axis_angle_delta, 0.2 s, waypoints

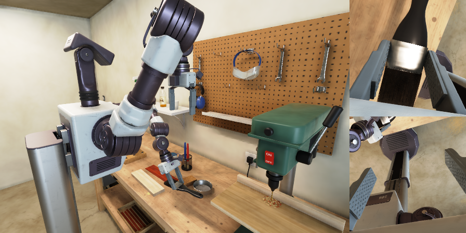R 328 -211 564, 0 0 -100, 0 -100 0, 104. L 382 -119 150, 9 -48 -87, -99 -15 -2, 50. Camera -135 -715 705, 63 74 -24, 76 -65 -3

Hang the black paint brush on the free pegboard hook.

right position: -0.1 0.0 0.0; rotation: -0.66 -0.75 0.01 0.1
left position: 1.7 0.8 5.5; rotation: -0.32 -0.21 0.92 7.4; gripper: 4.1
